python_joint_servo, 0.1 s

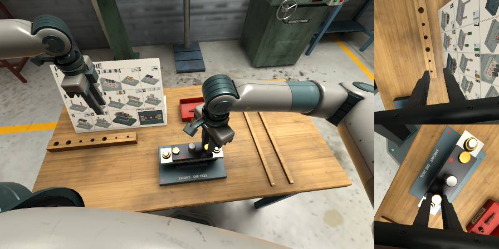R joints 72 17 -86 126 -105 99 156, 402 -2 143, 0 0 -100, 74 67 0, 22. L joints 108 74 -114 127 90 -81 -20, 449 401 208, 0 0 -100, 95 31 0, 34. Torso joints 850. Base. Head 12 56. Camera 125 16 682, 55 11 -83, 20 -98 0
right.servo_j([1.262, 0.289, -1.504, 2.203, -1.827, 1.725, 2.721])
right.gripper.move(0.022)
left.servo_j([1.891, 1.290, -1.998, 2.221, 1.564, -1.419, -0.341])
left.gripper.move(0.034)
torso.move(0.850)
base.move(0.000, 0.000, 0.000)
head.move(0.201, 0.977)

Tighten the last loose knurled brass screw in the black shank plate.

right.servo_j([1.260, 0.287, -1.503, 2.200, -1.829, 1.727, 2.737])
right.gripper.move(0.000)
left.servo_j([1.890, 1.291, -1.998, 2.220, 1.564, -1.419, -0.342])
